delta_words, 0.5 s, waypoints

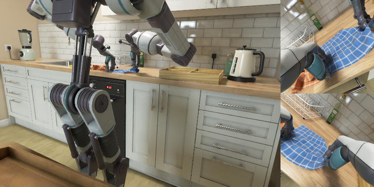R -38 155 1479, 1 100 -1, 32 0 95, 0, tips 23 47 152, 32 66 154, 5 67 154. L -252 197 1552, 0 100 1, -47 1 -88, 33, tips 21 -30 153, 29 -83 155, 6 -84 154. Base. Camera 1128, 1 25 97, 100 -3 0

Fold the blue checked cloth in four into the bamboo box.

R away 1t502525490i497482492m501492496 L left 2 down 8 near 1 tipaway 0 close 17t501492500i500510500m500509500 B500500500
